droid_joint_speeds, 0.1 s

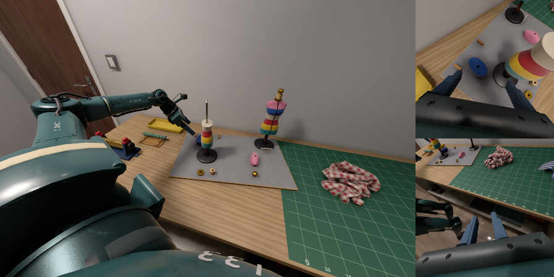R joints 39 104 -58 77 -23 77 81, 356 -541 204, 39 66 -65, 86 -50 0, 29. L joints 105 87 -114 82 -62 53 -47, 484 525 144, 51 -29 -81, -51 -86 -1, 98. Torso joints 404. Base. Head 42 37. Camera 94 58 526, 60 53 -60, 66 -75 0

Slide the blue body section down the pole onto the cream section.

[0.00, -0.01, -0.02, 0.00, 0.00, -0.01, -0.02, 0.74, -0.42, -0.70, -0.25, -1.08, 1.17, 0.19, -1.57, 0.11, 0.009, 0.000, 0.000, 0.00, 0.00, 0.00]
